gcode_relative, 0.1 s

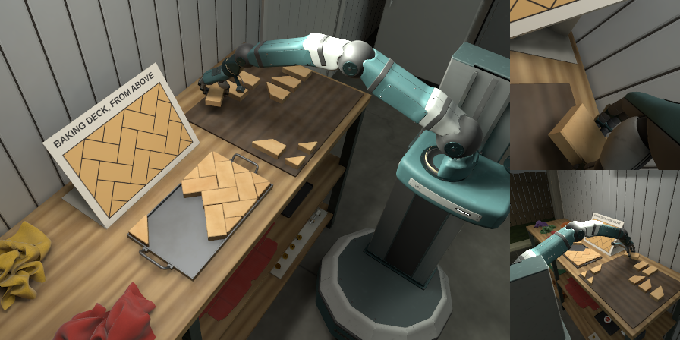R 177 -770 72, -25 -15 -96, 50 -87 0, 47, tips 16 15 124, 21 77 125, 4 78 125. Base. Camera 1088 93 1114, -52 -39 -76, -62 78 3

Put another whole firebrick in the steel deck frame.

G91 G1 X3.7 Y5.8 Z0.4 A0.0 B0.0 C0.5 S32.5
